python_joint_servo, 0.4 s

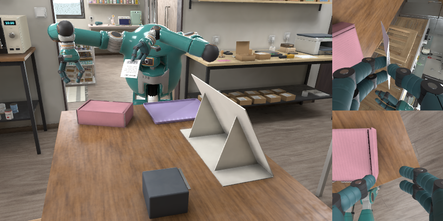R joints 96 94 -55 98 -78 97 -50, 499 -395 196, 2 2 -100, -17 -99 -3, 34, tips 0 -26 145, 12 25 147, -12 25 147. L joints 109 37 -55 128 -143 90 77, 490 -102 290, 74 -48 -47, 43 -18 88, 0, tips 0 8 145, 12 -7 146, -12 -5 146. Torso joints 375. Base. Camera 1750 -39 545, -92 7 -38, 7 100 2
right.servo_j([1.677, 1.640, -0.955, 1.710, -1.364, 1.691, -0.871])
right.gripper.move(0.034)
right.move_thumb(0.000, -0.026, 0.145)
right.move_index(0.012, 0.025, 0.147)
right.move_middle(-0.012, 0.025, 0.147)
left.servo_j([1.899, 0.642, -0.958, 2.227, -2.499, 1.579, 1.341])
left.gripper.move(0.000)
left.move_thumb(0.000, 0.008, 0.145)
left.move_index(0.012, -0.007, 0.146)
left.move_middle(-0.012, -0.005, 0.146)
torso.move(0.375)
base.move(0.000, 0.000, 0.000)

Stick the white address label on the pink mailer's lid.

right.servo_j([1.663, 1.602, -0.967, 1.579, -1.404, 1.684, -0.948])
right.move_thumb(0.000, -0.026, 0.146)
right.move_index(0.012, 0.024, 0.146)
left.servo_j([1.877, 0.428, -1.087, 2.063, -2.642, 1.554, 1.386])
left.move_thumb(0.000, 0.000, 0.142)
left.move_index(0.012, -0.003, 0.145)
left.move_middle(-0.012, 0.000, 0.145)
